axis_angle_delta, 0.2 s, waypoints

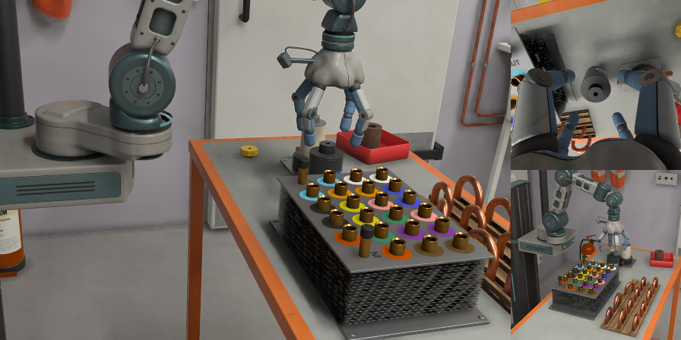R 531 -142 143, 0 0 -100, 83 56 0, 100, tips 0 -60 158, 60 0 158, 0 60 157, -60 0 157. Base. Camera 44 -1222 531, 28 88 -38, 96 -28 6

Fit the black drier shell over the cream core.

position: 0.1 0.1 -5.1; rotation: -0.26 -0.05 -0.97 0.7; gripper: 8.5; thumb: 0.0 0.9 0.0; index: -0.8 0.0 0.0; middle: 0.0 -0.8 0.0; ring: 0.8 0.0 0.0
base: 0.0 0.0 0.0
